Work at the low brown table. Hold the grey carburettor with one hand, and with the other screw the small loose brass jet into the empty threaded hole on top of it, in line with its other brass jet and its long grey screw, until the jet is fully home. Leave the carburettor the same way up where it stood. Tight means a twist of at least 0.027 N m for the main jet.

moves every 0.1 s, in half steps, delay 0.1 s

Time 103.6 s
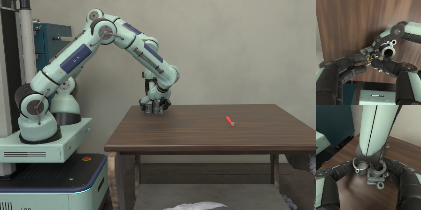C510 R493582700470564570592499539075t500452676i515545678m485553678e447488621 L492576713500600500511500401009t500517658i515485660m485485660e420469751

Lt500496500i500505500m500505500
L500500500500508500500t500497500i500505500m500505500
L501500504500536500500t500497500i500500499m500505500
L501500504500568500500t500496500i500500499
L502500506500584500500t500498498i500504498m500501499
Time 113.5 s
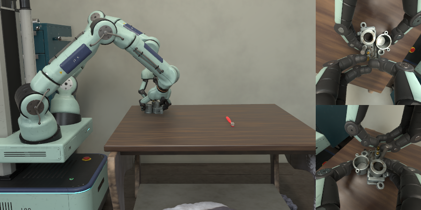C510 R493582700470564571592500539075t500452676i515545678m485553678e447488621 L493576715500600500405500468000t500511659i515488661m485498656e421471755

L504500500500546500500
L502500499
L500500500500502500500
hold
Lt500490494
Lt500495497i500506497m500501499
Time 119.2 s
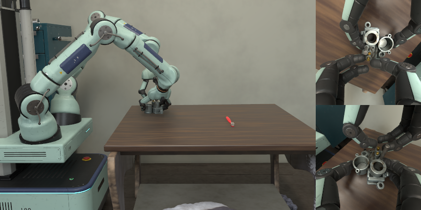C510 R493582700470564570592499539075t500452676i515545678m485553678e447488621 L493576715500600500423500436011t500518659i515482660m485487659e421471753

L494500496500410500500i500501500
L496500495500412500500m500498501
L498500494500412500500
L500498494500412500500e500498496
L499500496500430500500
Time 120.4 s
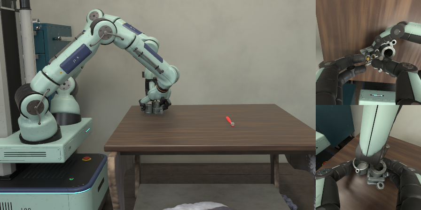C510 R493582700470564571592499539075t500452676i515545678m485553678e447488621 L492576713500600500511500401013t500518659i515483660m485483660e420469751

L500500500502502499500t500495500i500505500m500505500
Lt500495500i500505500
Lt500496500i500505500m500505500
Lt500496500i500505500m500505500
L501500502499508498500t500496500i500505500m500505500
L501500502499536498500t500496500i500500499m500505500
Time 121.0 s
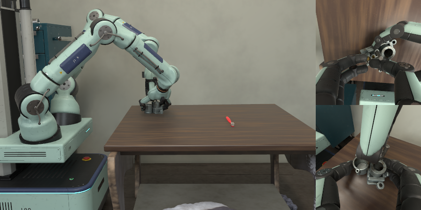C510 R493582700470564570592499539075t500452676i515545678m485553678e447488621 L492576713500600500510500401001t500512659i515489661m485489660e420469750

L501500504500568500500t500498498i500503498m500501499
L502500506501584502500t500495495i500507495m500503497
L503500507501586502500t500491493i500511494m500505496
L504500505500586500500t500490493m500506496
L504500505500588500500t500489493i500512494m500505498
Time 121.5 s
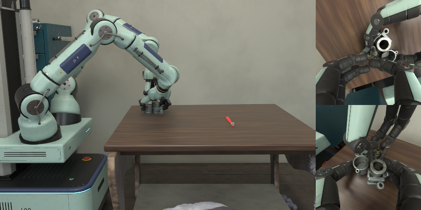C510 R493582700470564571592499539075t500452676i515545678m485553678e447488621 L492576714500600500456500410000t500511659i515489661m485494658e421470752

L506500504500588500500
L505500502500588500500t500489493m500503499e506508515
L505500502500586500500i500513494
L507500502500586500500t500488493
L506500500500576500500
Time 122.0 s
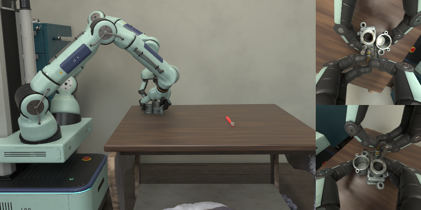C510 R493582700470564570592500539074t500452676i515545678m485553678e447488621 L493576715500600500405500468000t500511659i515488661m485498657e422471755

L504500499500546500500
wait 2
Lt500489493i500512494
Lt500495497i500506497m500501499
L500502500500498500500t500501500i500500501m500499500
L500502500500492500500i500499500
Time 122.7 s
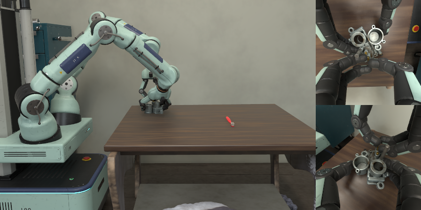C510 R493582700470564571592499539074t500452676i515545678m485553678e447487621 L494576715500600500400500503000t500511660i515488661m485498657e422472756

L497502499500462500500t500501500m500499500
L495500498500430500500t500501500i500498500m500499500
L495500498500414500500t500502500i500496500m500498500
L495500498500410500500t500506500i500493500m500493501
L495500498500410500500t500506500m500489502e494496496
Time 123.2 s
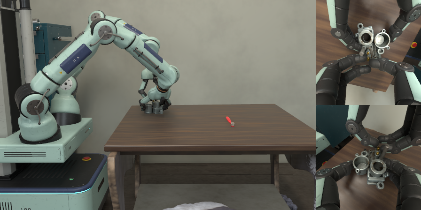C510 R493582700470564571592499539075t500452676i515545678m485553678e447487621 L493576715500600500410500456000t500513660i515486661m485496657e421471753

L494498496500410500500t500505499i500497499m500489502
L494500496500412500500t500502499i500500499
L496500495500412500500m500496501
L498500494500412500500
L500498494499412498500m500499501
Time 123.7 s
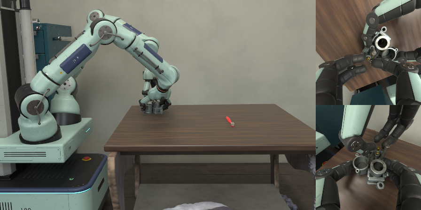C510 R493582700470564570592499539075t500452676i515545678m485553678e447488621 L492576714500600500462500408013t500519659i515482660m485484659e420470752

L500498496499430498500
L499500498500460500500
hold
L499500498500498500500
hold
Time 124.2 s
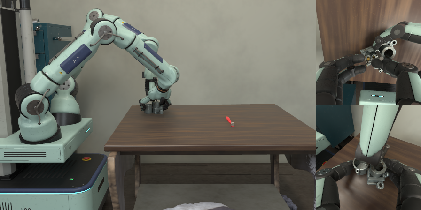C510 R493582700470564570592499539075t500452676i515545678m485553678e447488621 L492576713500600500511500401013t500519659i515483660m485483660e420469750

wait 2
Lt500498500i500502500m500502500
Lt500495500i500505500m500505500
Lt500495500i500505500
L500500500500502500500t500496500i500505500m500505500
Lt500496500i500505500m500505500
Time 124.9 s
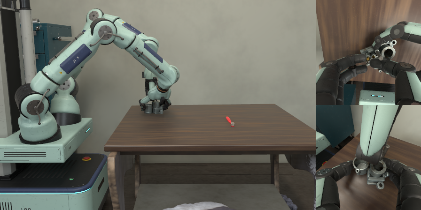C510 R493582700470564571592499539075t500452676i515545678m485553678e447488621 L492576713500600500510500401005t500514659i515487660m485487660e420469750

L500500500500508500500i500505500m500505500
L501500502500536500500t500496500i500501500m500504500
L501500504500566500500t500499499i500503498m500501499
L502500506501584502500t500495496i500506496m500503497e504508516
L502500506501588502500t500492494i500510494m500506496
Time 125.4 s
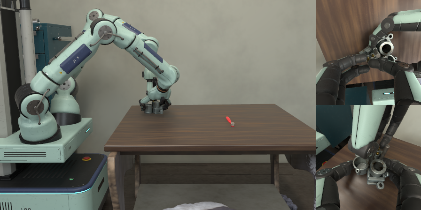C510 R493582700470564571592499539074t500452676i515545678m485553678e447488621 L492576714500600500478500402000t500512659i515488661m485492660e420469751

L502500506500588500500t500490493i500511494m500507496
L504500505500586500500t500489493i500512493
L506500504500586500500m500504498
L505500502498588501500i500513493m500503499
L505500502500588500500
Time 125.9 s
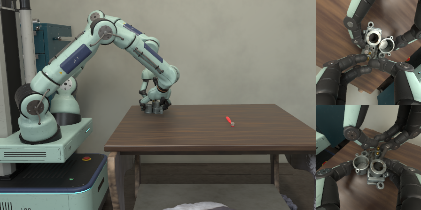C510 R493582700470564571592500539074t500452676i515545678m485553678e447488621 L493576715500600500416500446000t500511659i515488661m485498656e421471753

L506500500500586500500
L506500500500576500500
L504500499500546500500
hold
hold
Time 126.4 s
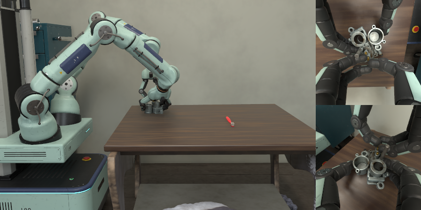C510 R493582700470564570592499539074t500452676i515545678m485553678e447488621 L494576715500600500400500503000t500511659i515488661m485498657e422472755

Lt500490494i500512494
Lt500495497i500506497m500501499
Lt500501500i500500501m500499500
L499500498500490500500i500499500e502504506
L497500499500462500500t500501500m500499500
L496500500500430500500t500502500i500497500m500498500
L496500500500414500500t500503500i500496500m500497500
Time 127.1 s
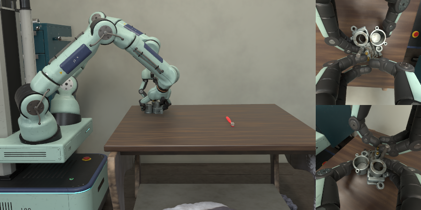C510 R493582700470564571592499539074t500452676i515545678m485553678e447488621 L494576715500600500401500486000t500512659i515488661m485497657e422472756

L495500498500410500500t500506500i500494500m500492501
L494500496500412500500i500495499m500489502
L494500496500412500500i500498499m500490502
L494500496500410500500m500493502
L496500495500410500500
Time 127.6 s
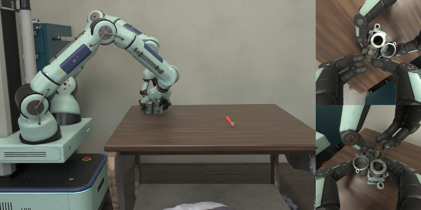C510 R493582700470564571592499539074t500452676i515545678m485553678e447488621 L492576714500600500441500419012t500518659i515482660m485486659e421470753

L498498494500412500500m500498501
L500498494500412500500e499498496
L500500496500430500500
L499500498500462500500
L499500498500486500500
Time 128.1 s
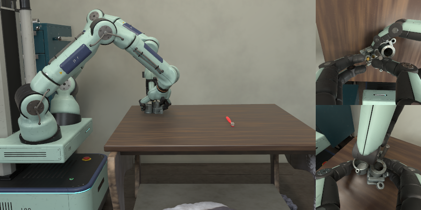C510 R493582700470564570592499539075t500452676i515545678m485553678e447488621 L492576713500600500508500400013t500519659i515482660m485483660e420470751

hold
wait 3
Lt500497500i500502500m500502500
L501500502499502498500t500494500i500505500m500505500
Li500505500
Lt500496500i500505500m500505500
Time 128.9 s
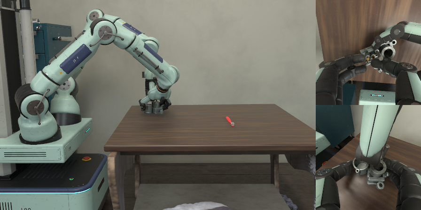C510 R493582700470564571592499539075t500452676i515545678m485553678e447488621 L492576713500600500510500401009t500516659i515484660m485485660e420469751

L500498500500502500500t500496500i500505500m500505500
L500498500500508500500i500505500m500505500
L499500503500536500500t500501499i500501500m500499500
L500500504500566500500t500497496i500503497m500502498
L500500506500584500500t500493494i500507495m500504497
